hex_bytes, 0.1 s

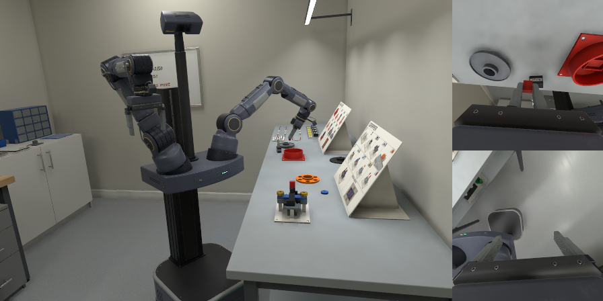R -291 182 1094, 0 100 0, -78 0 -63, 110. L 379 419 1912, -48 87 11, -21 0 -98, 19. Base. Camera 511, -1 25 97, 100 6 0

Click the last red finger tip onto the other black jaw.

80080080080080080000078D8AF71D84D807882FEF800800800
